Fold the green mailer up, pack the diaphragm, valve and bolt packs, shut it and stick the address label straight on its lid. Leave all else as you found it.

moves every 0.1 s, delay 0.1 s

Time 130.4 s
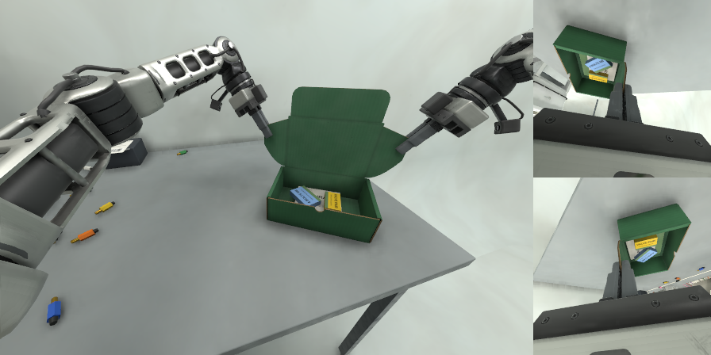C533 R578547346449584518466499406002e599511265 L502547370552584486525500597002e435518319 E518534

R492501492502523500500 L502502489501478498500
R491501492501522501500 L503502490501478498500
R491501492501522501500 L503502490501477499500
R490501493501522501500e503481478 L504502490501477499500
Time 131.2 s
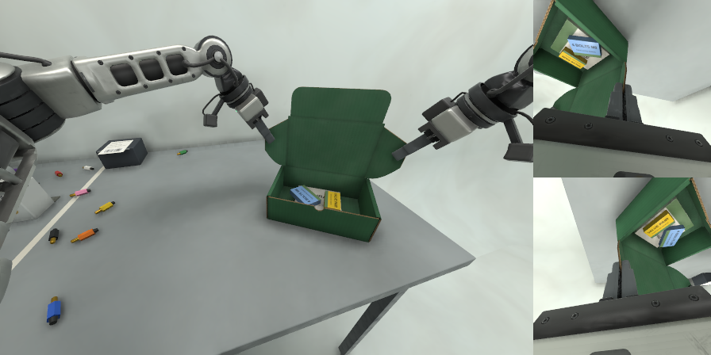C533 R572548339475582551413504451002e609497242 L503547361550582528457496590002e414512310 E518534

R489502494503521501500e497493495 L505503490503479498500
R489502495503521501500e495494499 L505503490503479497500e503485495
R490502496503521502500e495495503 L505503491502479496500
R490502497503521503500e494495506 L505503492501479495500
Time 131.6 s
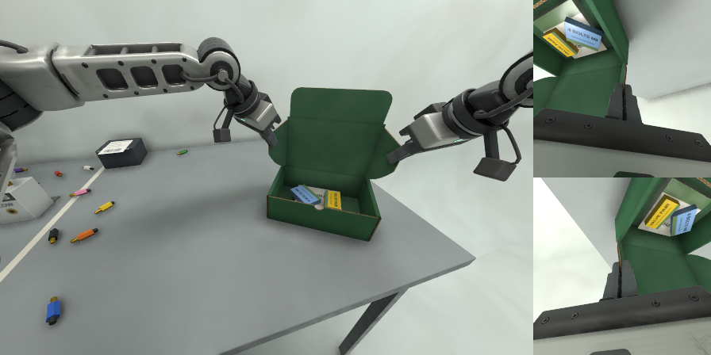C533 R568548337492578562402505481002e607494241 L505548357542578546431495572002e414506307 E518534

R491502497503522504500e489491507 L506503493501478494500
R491502497504522505500 L505503494501478494500
R491503497505521505500 L505503494501479494500
R491504496507520502500e488496512 L505505493505480494500
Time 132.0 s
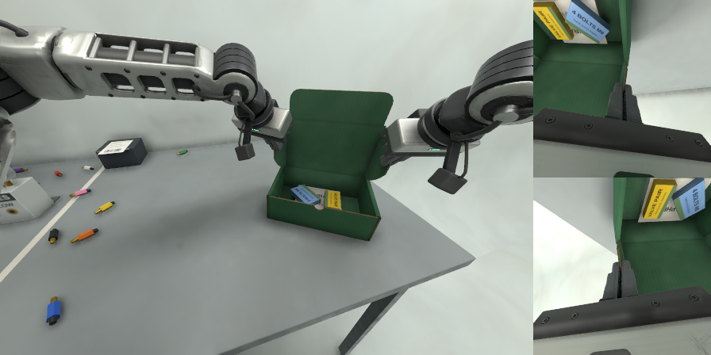C533 R565549335507575566400502509002e603491243 L507549354532575558413498550003e419503308 E518534

R491506495510518500500e489500515 L505507491509482495500
R493511492515511497500 L501511489515488494500
R495515488520505494500 L497515488521494494500
R496518486523502493500 L495518487524498493500
